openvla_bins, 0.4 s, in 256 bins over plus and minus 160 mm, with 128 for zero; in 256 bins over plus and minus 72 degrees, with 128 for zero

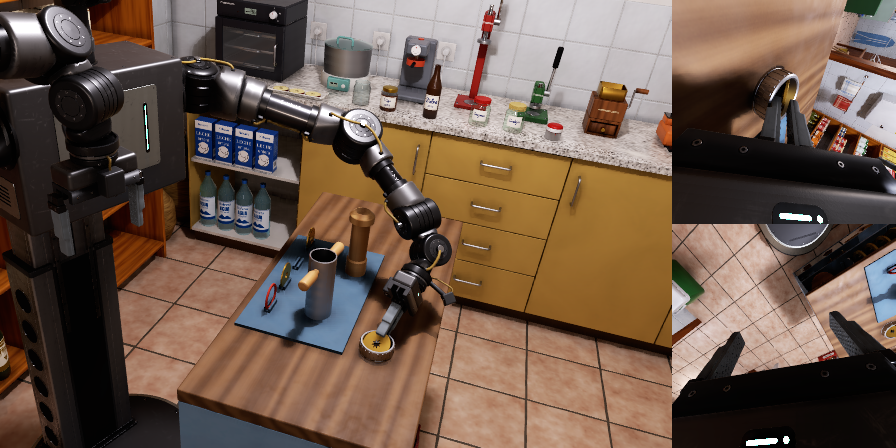R -353 11 895, -9 86 49, 59 -35 73, 110. L 98 224 1223, -52 78 -34, -24 -51 -82, 9. Camera 825, 9 -86 -49

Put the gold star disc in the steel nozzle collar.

128 128 128 128 128 128 255 129 125 127 148 137 116 29
